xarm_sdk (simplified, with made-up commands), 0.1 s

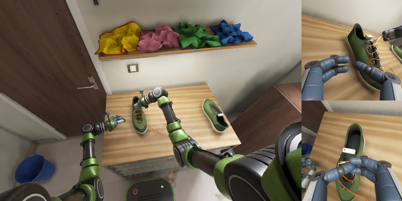R 636 -10 1026, 39 28 -88, 33 -93 -15, 0, tips 0 -2 127, 12 3 129, -12 2 129. L 581 127 980, 65 -58 -49, -41 -81 41, 10, tips 0 14 130, 12 -13 130, -12 -13 131. Base. Camera 108 -10 1787, 59 -9 -80, -15 -99 0
right.set_servo_cartesian([635.8, -9.9, 1025.8, -170.5, -27.0, 15.3])
right.set_gripper_position(0)
right.move_thumb(0.0, -2.3, 126.7)
right.move_index(11.5, 3.2, 129.1)
right.move_middle(-11.5, 1.6, 129.2)
left.set_servo_cartesian([581.4, 127.3, 979.9, 140.1, -49.8, 5.6])
left.set_gripper_position(69)
left.move_thumb(0.0, 14.0, 129.6)
left.move_index(11.5, -13.3, 130.5)
left.move_middle(-11.5, -13.4, 130.8)
base.move(0.0, 0.0, 0.0)

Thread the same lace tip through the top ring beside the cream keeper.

right.set_servo_cartesian([641.2, -5.3, 1015.3, -170.5, -26.9, 10.8])
right.move_thumb(0.0, 6.0, 120.7)
right.move_index(11.5, -3.8, 124.7)
right.move_middle(-11.5, -6.3, 124.2)
left.set_servo_cartesian([581.4, 127.4, 979.9, 140.1, -49.8, 5.6])
left.set_gripper_position(70)
left.move_thumb(0.0, 14.1, 129.5)
left.move_index(11.5, -12.9, 130.4)
left.move_middle(-11.5, -13.5, 130.7)
base.move(0.1, 0.0, 0.0)
